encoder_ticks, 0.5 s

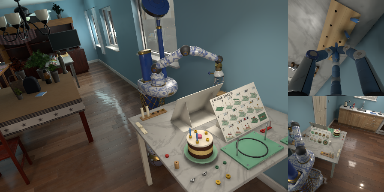R joints -38 56 28 69 -26 60 -20, 409 472 102, 0 1 -100, 4 100 1, 3, tips 0 -9 146, 10 6 146, -7 4 146. Torso joints 584. Base. Camera 1688 -827 876, -85 34 -41, 43 89 -16
1610,2690,2362,2833,1751,2731,1824,3,0,-9,146,10,6,146,-7,4,146,584,0,0,2048

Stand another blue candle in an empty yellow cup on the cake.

1755,2488,2372,3143,1790,2624,1831,0,0,-1,142,-1,0,140,3,-1,140,584,0,0,2048
